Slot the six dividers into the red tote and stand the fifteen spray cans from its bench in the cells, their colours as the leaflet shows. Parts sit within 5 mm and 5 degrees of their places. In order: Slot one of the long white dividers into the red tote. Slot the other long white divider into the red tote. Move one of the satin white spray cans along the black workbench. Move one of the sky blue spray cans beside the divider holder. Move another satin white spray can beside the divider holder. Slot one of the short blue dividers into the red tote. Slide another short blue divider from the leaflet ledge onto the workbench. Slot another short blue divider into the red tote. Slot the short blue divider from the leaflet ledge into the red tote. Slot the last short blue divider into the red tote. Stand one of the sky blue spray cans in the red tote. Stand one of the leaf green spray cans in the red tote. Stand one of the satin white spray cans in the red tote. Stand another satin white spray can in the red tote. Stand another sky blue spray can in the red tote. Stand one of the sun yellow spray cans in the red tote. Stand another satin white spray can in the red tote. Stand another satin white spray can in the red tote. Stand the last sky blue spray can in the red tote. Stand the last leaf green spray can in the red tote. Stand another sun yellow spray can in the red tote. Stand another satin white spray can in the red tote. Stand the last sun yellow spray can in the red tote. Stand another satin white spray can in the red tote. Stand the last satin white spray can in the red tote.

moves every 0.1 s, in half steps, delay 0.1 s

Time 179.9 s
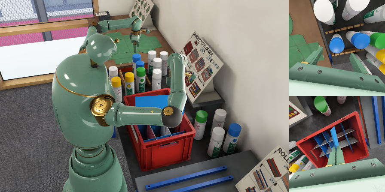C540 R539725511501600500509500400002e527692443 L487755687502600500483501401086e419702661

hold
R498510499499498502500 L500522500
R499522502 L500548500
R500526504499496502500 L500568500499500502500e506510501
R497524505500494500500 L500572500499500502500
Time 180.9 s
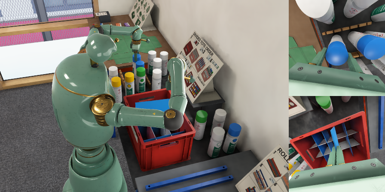C540 R538733514500600499520499402002e529698445 L487773687500600500483500401063e421706662

R498512508500488500500 L499502502501500498490
R497514505500492500500 L499502502500500500490
R499514502
R500516500
R499518502
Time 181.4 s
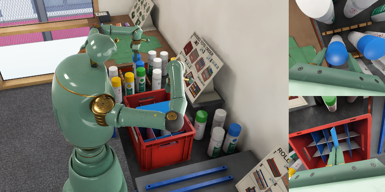C540 R538738515500600499530499405002e530702446 L487773687500600500483500401063e421706662

R499520502
R500522500
R500522500
R500524500
R498524499
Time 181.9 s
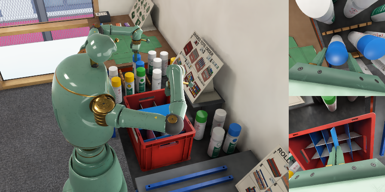C540 R538744515500600499530499404002e530708446 L487773687500600500483500401063e421706662

R498526499
R500528500
R500534500e500532500
R500550500e498546499
R500568500
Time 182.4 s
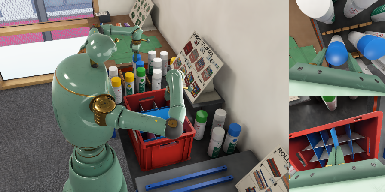C540 R538751515499600500530500404002e530713445 L487773687500600500483500401063e421706662

R500578500
R497582501
R498582499
R498578499
R500560500
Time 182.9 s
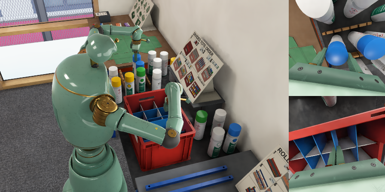C540 R538774515499600500530500405002e527732444 L487773687500600500483500401063e421706662

R500542500
R498528499
R498520499
hold
R500508500
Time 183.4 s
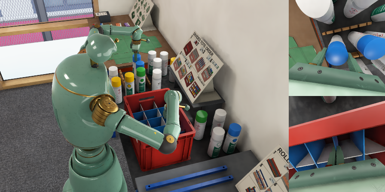C540 R537783515500600500530500405002e525737444 L487773687500600500483500401063e421706662

hold
hold
R500500500
hold
hold
R500500500
R500500500500500500514
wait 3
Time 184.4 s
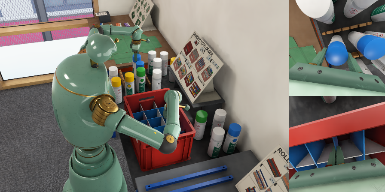C540 R538783515500600500530500405002e525737444 L487773687500600500483500401063e421706662

hold
hold
hold
R499484502 L499484502
R498464499 L499456502
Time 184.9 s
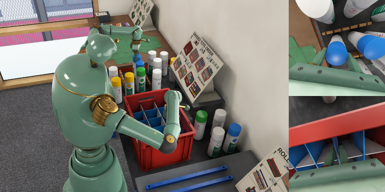C540 R538782516499600500530500404016e526736445 L487773687500600500483500401063e421706662

R499438490500502500500 L500422500501500498500
R501418479500508500500 L501396498
R506414459500512500500 L501386498502500497500
R510426436500514500500 L503388499
R512442417500516500500 L501388498
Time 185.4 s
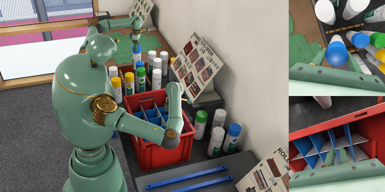C540 R539763507500600500522500402016e526721437 L487748688501600501483501401063e420699661

R513452408500516500500 L502386497500502496500
R515460404499516502500 L506388485
R516466402499516502500 L509394468502500497500
R516472398500514500500 L515408446
R514476397500514500500 L520422426502500497500
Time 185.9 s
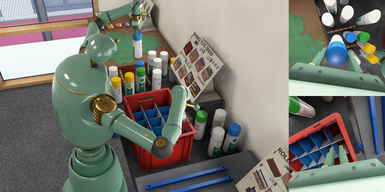C540 R543752482500600500508500400016e514714417 L489721681503600501483501401063e423688658

R515478400499514502500 L524442412e509468489
R516480402499514502500 L528460402500500496500e510476492
R514484418498512499500 L530476399e516486493
R509488438498508499500 L529486396e520490493
R504494465 L530494395501500498500
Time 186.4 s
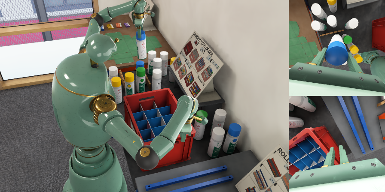C540 R547748459500600500497500400016e501711405 L497712656506600502483503401063e426683656

R501498487500502500500 L528494393
L528496393499502497500
L530496395
R500498500 L529496396501500498500
L527494395501500498500
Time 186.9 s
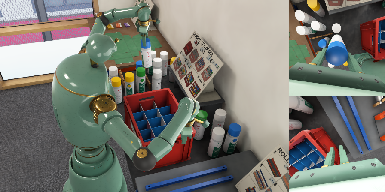C540 R547747457500600500496500400016e500711404 L505711627508600503483504402063e438680653

L528494393
L529496396499500497500
R498500499 L529496396500500496500
L529496396502500497500
L528496393
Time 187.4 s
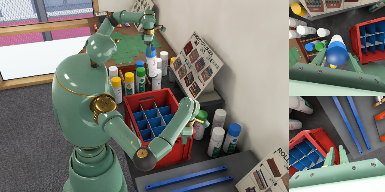C540 R547747457500600500496500400016e500711404 L512711602510599503483505402063e451677646

L529494392501500498500
L530496395500500496500
L530496395
L529496396
L529494396502502497500
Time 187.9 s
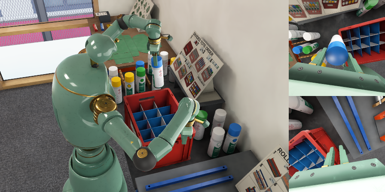C540 R547747457500600500496500400016e500711404 L520711574512599504483506402063e469674629

L530494395
L530494395500500496500
L530496395
L530496395500500496500
L528496398
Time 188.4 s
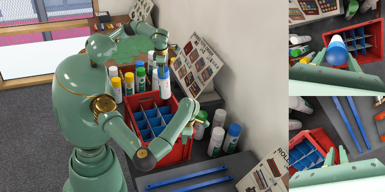C540 R547747457500600500496500400016e500711404 L529710543514599505483507402063e483671600

L529496401500500496500
L522496420
L515496446500500496500
L509496473
L503498490
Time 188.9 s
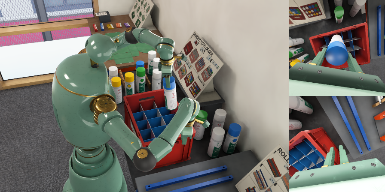C540 R547747457500600500496500400016e500711404 L534710525515599505483508402063e485671581

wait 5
L497496501
hold
hold
L497516498
L496538495500502500500
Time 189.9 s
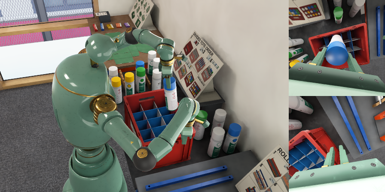C540 R547747457500600500496500400016e500711404 L534711524516599505483507402063e486672580

L498554496
L498562499
L498566499
L497566501
L499562502499500502500e519544511
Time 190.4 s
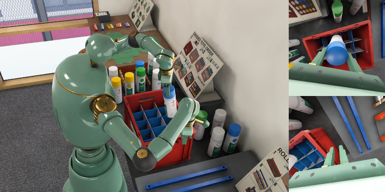C540 R547747457500600500496500400016e500711404 L534728524516599504482507402063e490682584

L505560503499500506500
L518570506496500514500
L529580510493500519500
L527584509495500516500
L518580506498500511500
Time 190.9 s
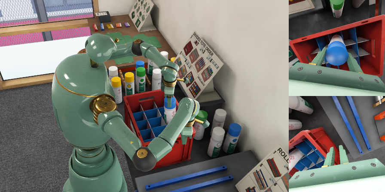C540 R547747457500600500496500400016e500711404 L539748525504600501482502402063e494697583

L506568501499500506500
L500554500499500502500
L499546502
L497542501
L497534501
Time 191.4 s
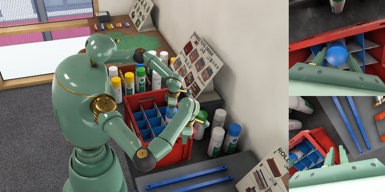C540 R547747457500600500496500400016e500711404 L541764526501600500481500402063e495705582

L498522499
L498508499
hold
hold
L497500501500500500510
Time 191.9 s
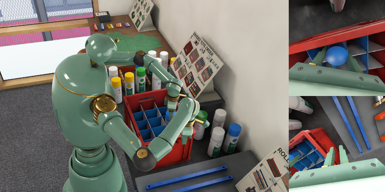C540 R547747457500600500496500400016e500711404 L540770526501600500481500402063e496709582

L497500501500500500503
R505500512499496497506 L499484502
R517504534500490496500 L500460500
R528506558500484496516 L500440504
R538508578501480494500 L496428514
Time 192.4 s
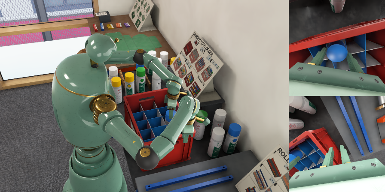C540 R551748464502600500503500400032e506712409 L540763526501600500481500402066e495704583

R545510589502476492510 L493442540500502500503
R545510592503474490500 L487470573500506500500e492484577
R546510595503474490510 L483492599500506500500e488500600
R546510595503476490500 L482498608500506500500
R545510592503476490510 L482500605499508502504
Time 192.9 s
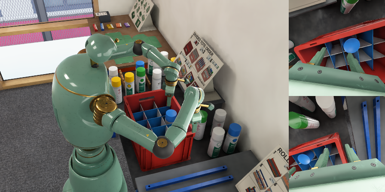C540 R562751486507600503524501403052e519716423 L538755543502600500478500402069e494700597

R545508592504474489500 L480498604501508503500
R545510592504474489510 L480498604502506501500
R545510592503474490500 L481498607502506501500
R547510593503474490510 L482500608500506500504
R545510592503476488500e517526594 L482500605500506500500
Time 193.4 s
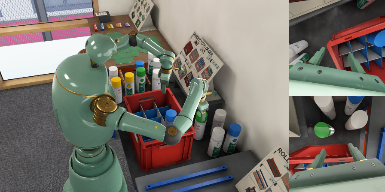C540 R576755513514599509548502412082e531723450 L533755574502600500471500404077e482698626

R539508579502478489504 L482498605502508501500
R528506558502484492500 L482498605502508501500
R516502535503490495500 L483498604500506500504
R508500514 L481498603500506500500
L481496603502506501500
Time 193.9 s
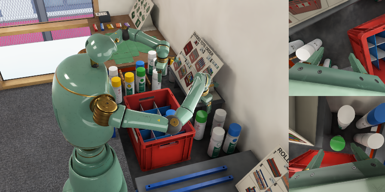C540 R583756527517598513559500419086e532726464 L529755600502600499465500406081e470698640

L481498603502506501500
L483498604500506500504
L483498604500506500500
L485496589502506501500
L488498567502504501500
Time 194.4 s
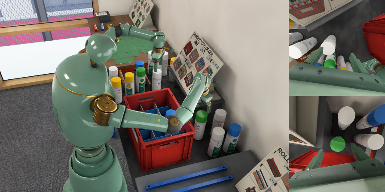C540 R583756527518598513559500419086e532726464 L524754628501600499460500408085e456697650

L493498540
L496498519
hold
hold
L499500497
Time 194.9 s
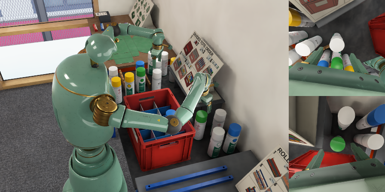C540 R583756527518598513559500419086e532726464 L523754636501600500459500409085e452697652

R498510499
R498532499
R501552498
R501566498
R498562499501500498500
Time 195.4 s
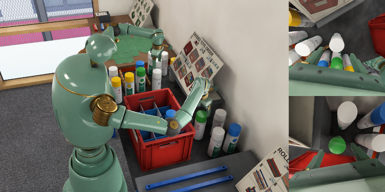C540 R583767527518598513559500419086e531732464 L523754636501600500459500409085e452697652

R498546499
R498526499501500498460
R498512499500502500460
R500502500500500500460
R500500500500500500490
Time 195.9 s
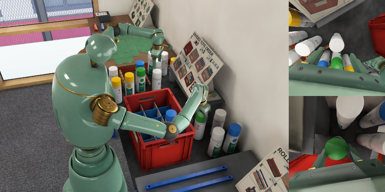C540 R583774527518597513559500419063e529736463 L523754636501600500459500409085e452697652

R500500500498500499490
R500500500498500499490
hold
hold
hold
R498474499500504500500
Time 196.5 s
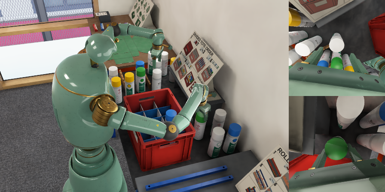C540 R583774527518597513559500419063e529736463 L523754636501600500459500409085e452697652

R499444497500508500500
R501410498502516497500
R500392500504524498500
R500384500504530498500
R502384501505532496500
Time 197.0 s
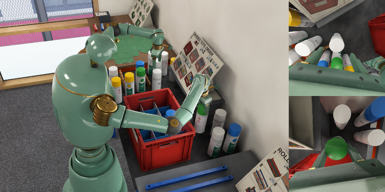C540 R583752526520597510544501410063e533723464 L523754636501600500459500409085e452697652

R501386498505530496500
R498388496504530498500
R488392488505534496500
R478402482506536494500
R466416471505536496500
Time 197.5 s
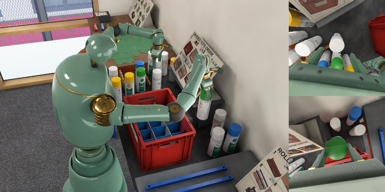C540 R582725524526596507515503401063e533703464 L523754636501600500459500409085e452697652

R458430461505538496500
R450446454505538496500
R443458448505536496500
R435470441504536498500
R428478437504538498500
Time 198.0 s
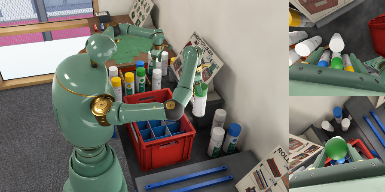C540 R568712511530595500480506402063e528689449 L523754636501600500459500409085e452697652

R423486434505538496500
R421490430503536495500
R421492430502536497500
R427494436504534498500
R442496452504526498500
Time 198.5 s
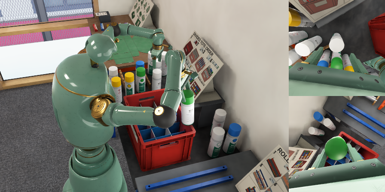C540 R548711493532594492449510414063e516681429 L523754636501600500459500409085e452697652

R463496469501516498500
R481496484500508500500
R493498496e492494493
Re494490499
hold
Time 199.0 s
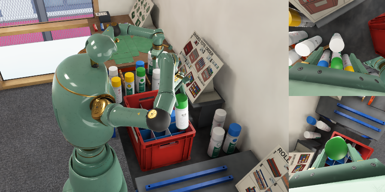C540 R543711489532594490443511419063e513679425 L523754636501600500459500409085e452697652

hold
hold
R499516502499500497500 L499522502
R499538502 L499548502
R499554502 L497568501
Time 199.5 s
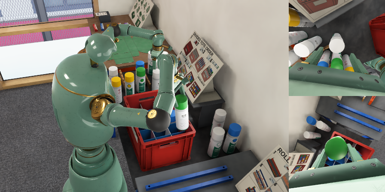C540 R543715489533594490443511419063e513681425 L523759636501600500459500409085e453700652

R498560499 L497572501502502501500
R497566498 L497560501
R497568498 L499540502501500498460
R500564500 L499520502501500498460
R503560502500500504500 L498506499500500500460
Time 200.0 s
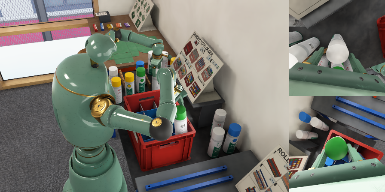C540 R543733489533594490443511418063e516691423 L523773636501600501458501409063e454706653

R516568505496500514500 L498502499500500500490
R529580510493500519500 L498502499500500500490
R529586510494500518500 L499502502498500499490
R519582507495500513500
R508570502
